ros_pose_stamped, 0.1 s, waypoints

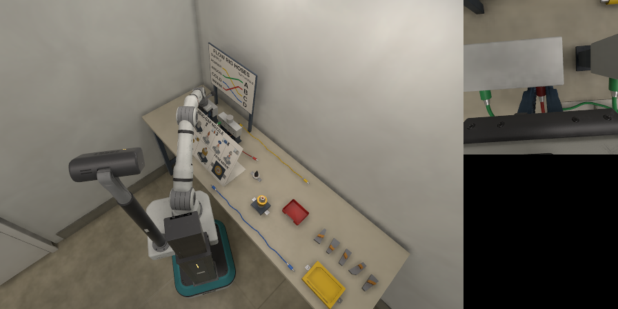R 731 -251 956, 11 -22 -97, -89 -46 0, 14. Base. Camera -489 -99 2195, 55 -15 -82, -25 -97 1
pose: {position: {x: 0.7310, y: -0.2512, z: 0.9559}, orientation: {x: 0.848, y: -0.516, z: 0.105, w: 0.063}}
gripper: {position: 0.0143}
base: {forward: 0.0000, left: 0.0000, turn_left: 0.000}

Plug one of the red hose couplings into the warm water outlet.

pose: {position: {x: 0.7297, y: -0.2497, z: 0.9558}, orientation: {x: 0.848, y: -0.516, z: 0.101, w: 0.061}}
gripper: {position: 0.0353}
base: {forward: 0.0002, left: 0.0000, turn_left: 0.000}
